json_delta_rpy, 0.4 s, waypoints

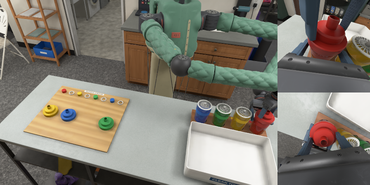R 859 274 180, 0 0 -100, 24 -97 0, 77. L 858 276 116, 85 -39 -34, -42 -91 0, 92. Base. Camera 1441 -554 987, -73 14 -67, 18 98 1

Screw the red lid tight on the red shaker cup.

{"right": {"position": {"x": 0.6, "y": 0.1, "z": -2.3}, "rotation": {"roll": 0.0, "pitch": 0.1, "yaw": 27.1}}, "left": {"position": {"x": 0.1, "y": -0.1, "z": -0.1}}, "base": {"forward": 0.0, "left": 0.1, "turn_left": 0.0}}
